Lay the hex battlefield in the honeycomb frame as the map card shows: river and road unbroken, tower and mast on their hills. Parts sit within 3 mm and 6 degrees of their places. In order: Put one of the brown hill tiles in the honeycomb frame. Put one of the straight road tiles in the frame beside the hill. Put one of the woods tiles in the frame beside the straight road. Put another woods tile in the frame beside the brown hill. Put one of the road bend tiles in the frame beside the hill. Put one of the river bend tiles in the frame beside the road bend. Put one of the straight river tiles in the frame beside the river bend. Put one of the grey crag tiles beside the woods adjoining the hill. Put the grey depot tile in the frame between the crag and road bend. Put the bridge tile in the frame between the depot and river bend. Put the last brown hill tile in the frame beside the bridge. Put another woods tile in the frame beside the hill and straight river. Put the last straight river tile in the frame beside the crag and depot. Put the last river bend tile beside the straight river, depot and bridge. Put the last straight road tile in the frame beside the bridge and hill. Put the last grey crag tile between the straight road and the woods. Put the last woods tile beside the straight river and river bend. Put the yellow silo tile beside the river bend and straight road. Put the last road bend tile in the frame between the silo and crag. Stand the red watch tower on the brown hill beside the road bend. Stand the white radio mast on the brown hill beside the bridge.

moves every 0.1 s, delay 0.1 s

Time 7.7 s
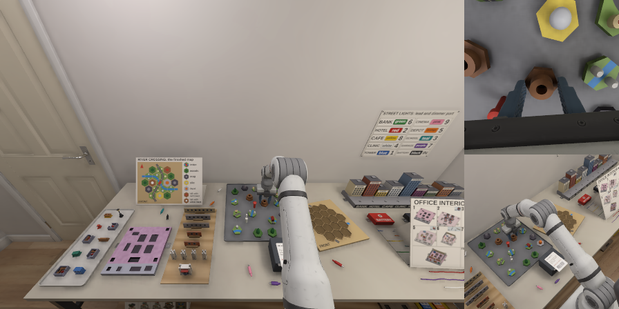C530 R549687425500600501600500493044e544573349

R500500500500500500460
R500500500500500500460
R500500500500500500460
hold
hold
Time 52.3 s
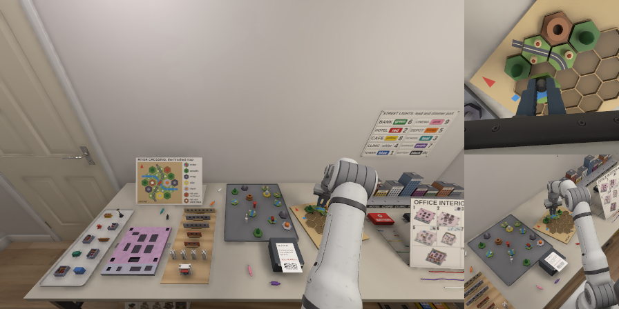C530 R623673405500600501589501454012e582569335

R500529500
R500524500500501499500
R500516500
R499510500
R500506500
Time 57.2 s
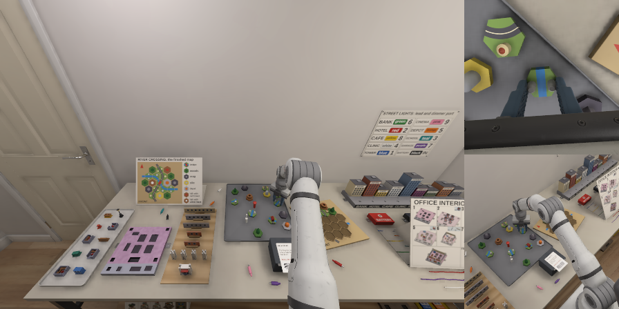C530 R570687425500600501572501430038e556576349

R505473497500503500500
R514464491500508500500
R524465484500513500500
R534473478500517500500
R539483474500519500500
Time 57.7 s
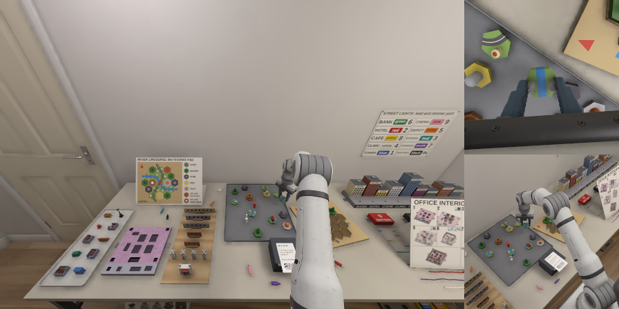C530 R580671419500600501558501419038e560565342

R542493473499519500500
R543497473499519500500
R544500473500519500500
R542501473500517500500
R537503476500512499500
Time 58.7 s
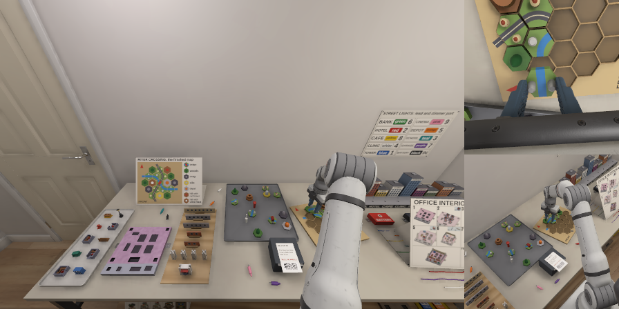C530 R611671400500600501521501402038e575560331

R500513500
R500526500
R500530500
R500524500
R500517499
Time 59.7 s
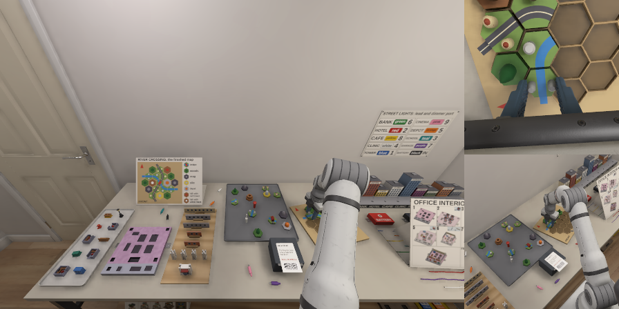C530 R611685400500600501521501402045e577568336

hold
hold
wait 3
R500487499
R498474500
R492464501
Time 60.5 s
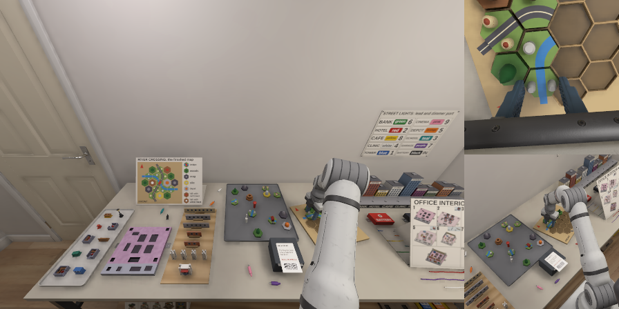C530 R610682400500600501521501402047e576565334

R482465502500499500483
R469474503500497500500
R457486504500496500500
R452496504500495500500
R451502505500495500500
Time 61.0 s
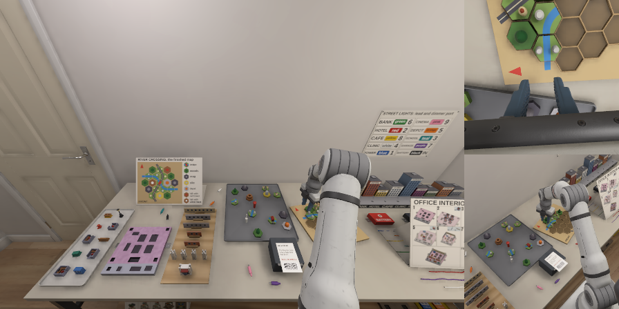C530 R596669401500600501525501403030e566555331

R453509504500495500500
R457516504500495501500
R468523503500496501500
R479525502
R490516501500499500500
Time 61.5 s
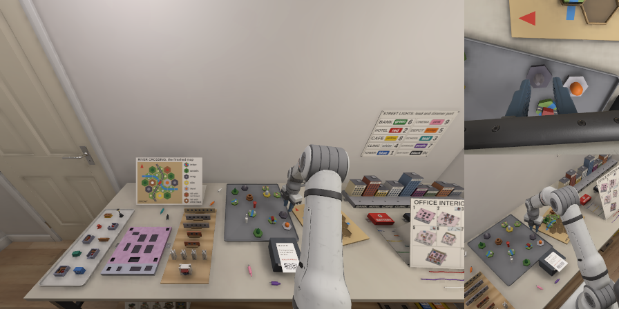C530 R575677403500600501533501406030e557557336

hold
R500500499
hold
R500502500
R500509500500501500500
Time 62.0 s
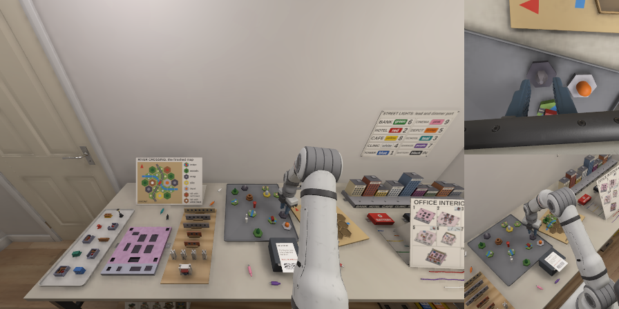C530 R573680403500600501534501406030e557558337

R500517500
R500518500
R500512500
R500506499
hold
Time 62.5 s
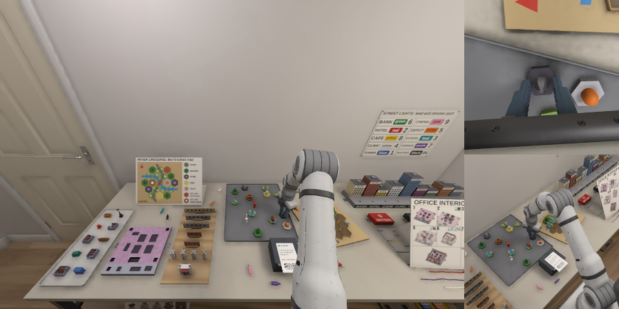C530 R573687403500600501533501406030e557562340

hold
R500500500500500500470
hold
hold
hold
hold
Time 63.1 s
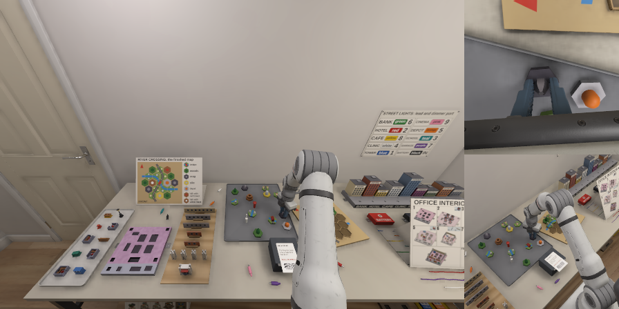C530 R573687403500600501533501406019e558562340

hold
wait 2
R502486500
R506472500500501500500
R517464499
R529465498500501500500
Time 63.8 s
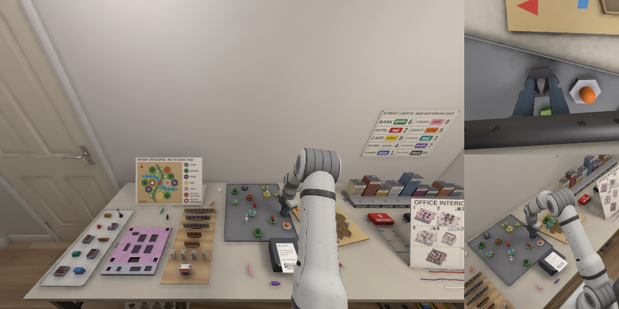C530 R575680403500600501532501405018e558557336

R541474498499502500500
R547484497499502500500
R550493497500502500500
R552497497500502500500
R552499496500503500500
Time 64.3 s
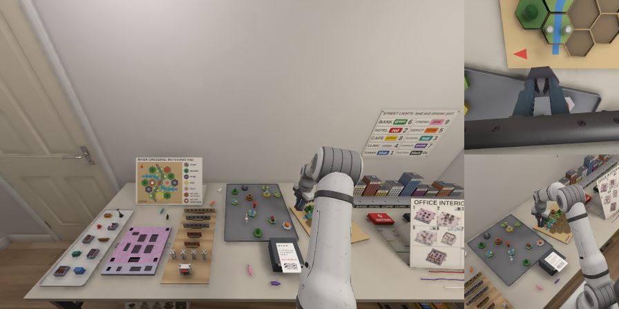C530 R598670402500600501529501404018e570558332

R552500497
R551501497500502499500
R552500497500502499500
R552500497500503500500
R552501496
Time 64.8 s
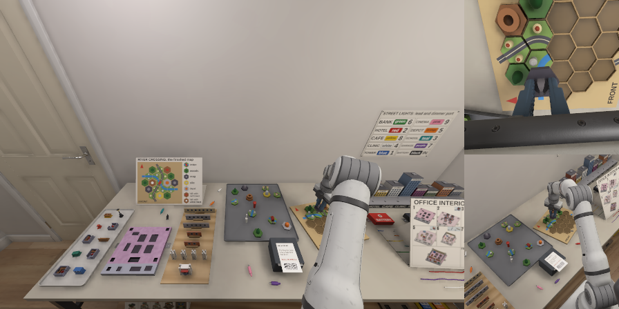C530 R625670400500600500525500403018e584567332

R551502497500502500500
R550502497
R544503497500501499500
R536504497
R520502499
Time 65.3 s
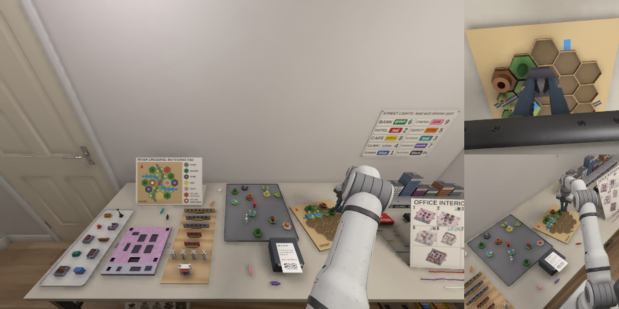C530 R650671399500600500523500403018e596581331

R507501500
hold
hold
R500513500
R499525500501501500500
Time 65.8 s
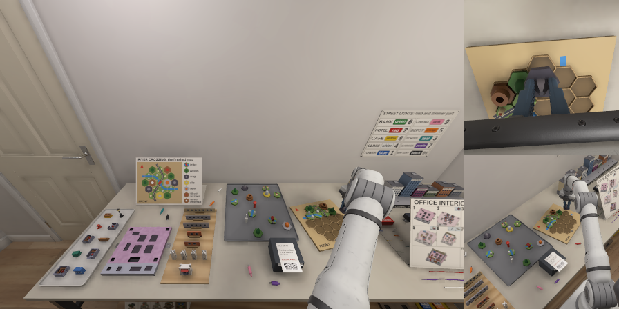C530 R654672399500600500523500403018e598583332

R499530500
R500524500
R500517499
R500510500
R500505500
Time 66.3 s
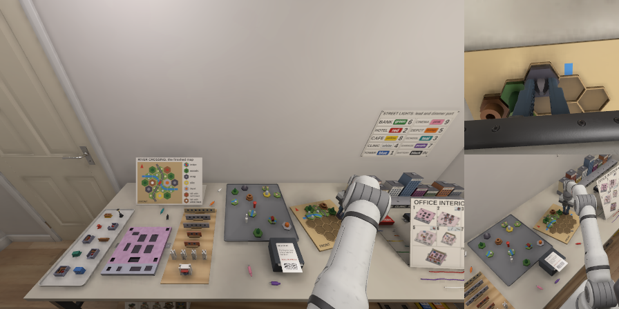C530 R654684399500600501522501402018e599589333

R500503500500500500510
R500501500500500500507
hold
hold
hold
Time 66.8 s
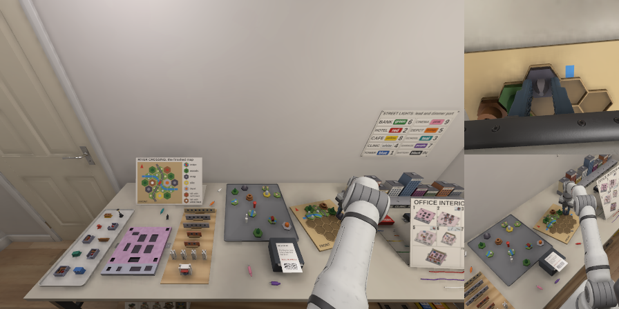C530 R654685399500600501522501402025e599589333

hold
R500485500
R497472499500499500508
R483467497500498500500
R467474494500497500500
R455483493500495500500
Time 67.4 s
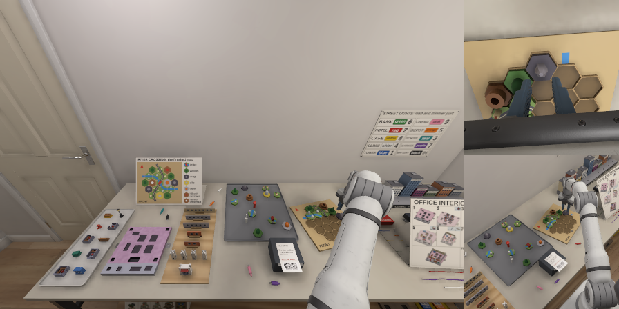C530 R647674398500600501524501403033e594577331

R449491491500494500500
R447497491499493500500
R447499491499492500500
R447500491500491501500
R448499491500491501500
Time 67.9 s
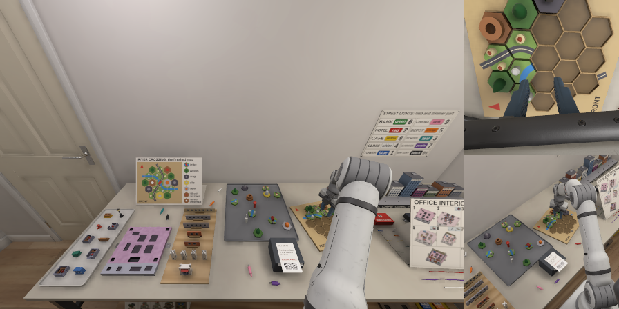C530 R620672393501600501537501407033e580559328

R447499491500491501500
R447501491500491500500
R447503491500491500500
R448504491499491501500
R449507492499492501500
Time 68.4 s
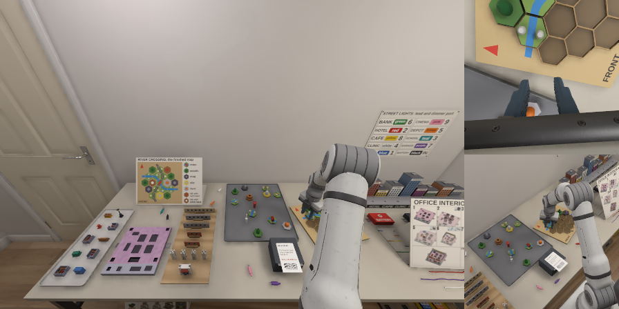C530 R592673388500600501552501415033e566550326

R451512492500493500500
R458516493500495500500
R468518494500497501500
R483512497
hold
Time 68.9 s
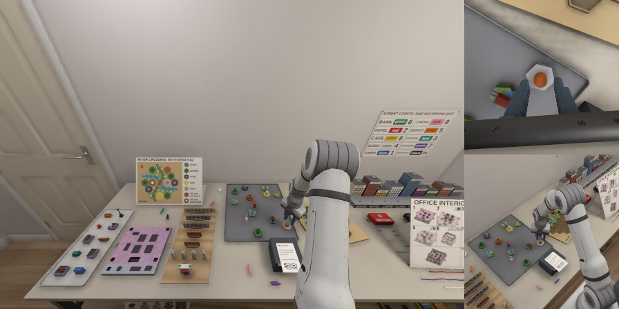C530 R573680385500600501559501419033e557549328

R500500500500500500500
hold
hold
R500508500
R500516500
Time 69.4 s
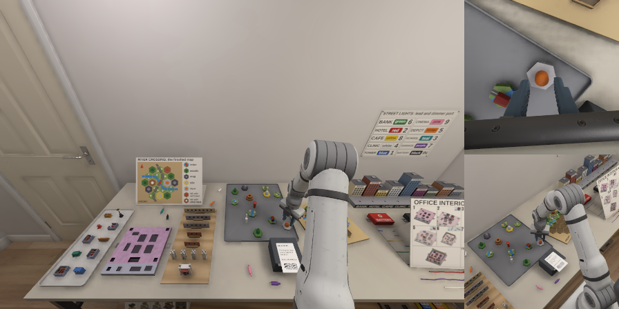C530 R573681385500600501559501419033e557550330

R500516500500501500500
R500511500
R500505499
R500503500
hold
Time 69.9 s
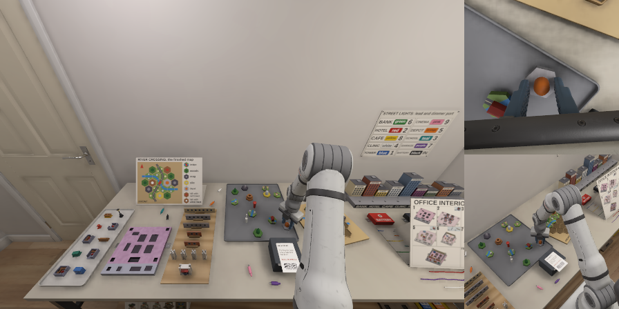C530 R573687385500600501558501418033e558553332

hold
R500499500500500500467
hold
hold
hold
hold
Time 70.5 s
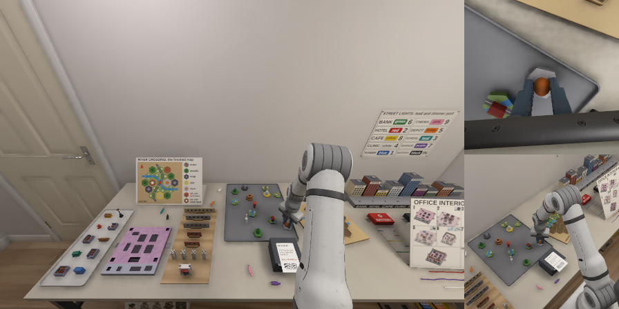C530 R573687385500600501558501418020e558553332

hold
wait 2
R501487500
R505473500
R517464502
R530465504500501500500
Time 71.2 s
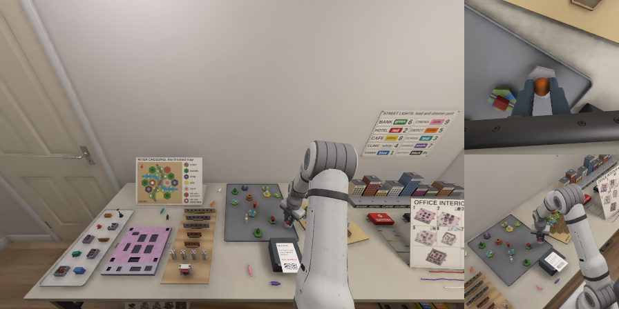C530 R576678386500600501558501418020e558548328

R541473507
R547483508500502500500
R550493508
R552498508500502500500
R552500508
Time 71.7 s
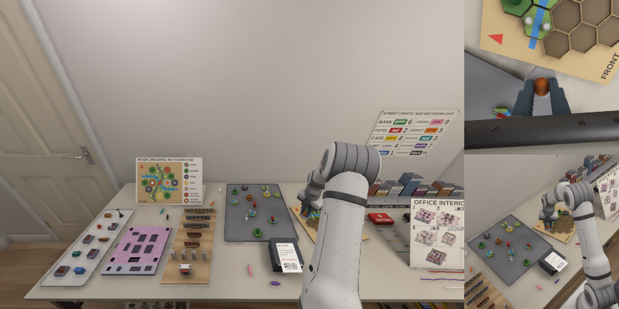C530 R600670389499600501555501417020e569551325

R552500508500501499500
R552501508500502499500
R551501508
R551501508
R550502507500501500500
